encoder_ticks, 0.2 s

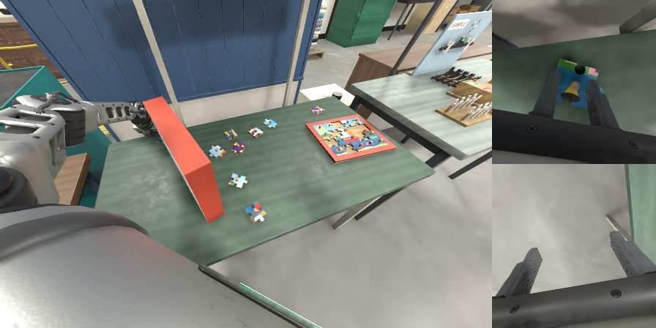R joints 106 76 -89 111 -80 104 -94, 372 -358 320, 0 0 -100, 77 64 0, 88. L joints 63 60 -99 36 -67 36 -6, 489 640 25, 38 17 -91, 40 -92 0, 33. Torso joints 478. Base. Head 24 51. Camera 109 31 545, 57 26 -78, 41 -91 0
3249,2918,1039,3315,1133,3231,982,88,2764,2732,916,2463,1283,2454,1975,33,478,0,0,2048,2322,2628

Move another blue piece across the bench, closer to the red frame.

3249,2918,1039,3315,1133,3231,982,88,2764,2731,917,2462,1283,2455,1974,22,478,0,0,2048,2322,2628
